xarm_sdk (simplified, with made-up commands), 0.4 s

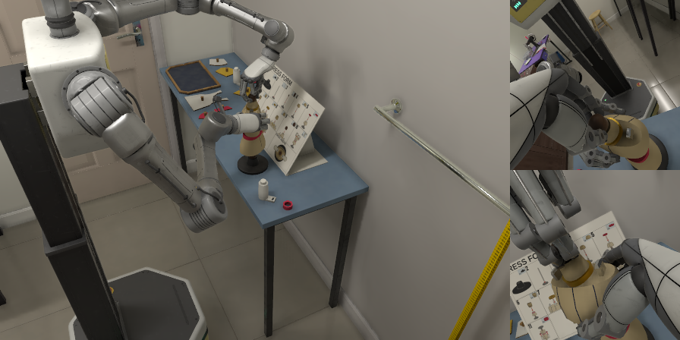R 590 110 1027, 39 77 -50, 89 -45 0, 73, tips 11 5 134, 26 94 136, 7 95 135, -11 93 131. L 600 113 1112, -1 0 -100, 98 19 -1, 18, tips 16 -33 134, 26 -68 135, 6 -67 134, -11 -46 60. Base. Camera 45 -1137 1916, 31 70 -64, 91 -42 -1
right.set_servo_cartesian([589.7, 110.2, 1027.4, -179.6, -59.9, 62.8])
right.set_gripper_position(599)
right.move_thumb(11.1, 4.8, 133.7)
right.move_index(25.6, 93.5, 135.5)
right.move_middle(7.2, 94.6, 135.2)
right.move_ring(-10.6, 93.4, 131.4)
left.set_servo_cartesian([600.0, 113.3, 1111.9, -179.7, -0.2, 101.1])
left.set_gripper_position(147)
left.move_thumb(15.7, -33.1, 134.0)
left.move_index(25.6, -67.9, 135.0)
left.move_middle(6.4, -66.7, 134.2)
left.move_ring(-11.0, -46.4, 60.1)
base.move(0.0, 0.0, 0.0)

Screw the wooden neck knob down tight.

right.set_servo_cartesian([589.9, 110.6, 1026.6, -179.7, -59.8, 63.0])
right.set_gripper_position(476)
right.move_thumb(10.1, 35.8, 130.7)
right.move_index(23.9, 76.0, 134.4)
right.move_middle(7.0, 83.8, 133.8)
right.move_ring(-10.3, 88.4, 131.5)
left.set_servo_cartesian([600.4, 113.1, 1108.3, -179.6, -0.2, 101.1])
left.set_gripper_position(25)
left.move_thumb(11.7, -71.2, 117.0)
left.move_index(21.9, -44.1, 125.0)
left.move_middle(6.1, -52.8, 128.2)
left.move_ring(-11.0, -46.0, 60.2)
base.move(0.0, 0.1, 0.0)
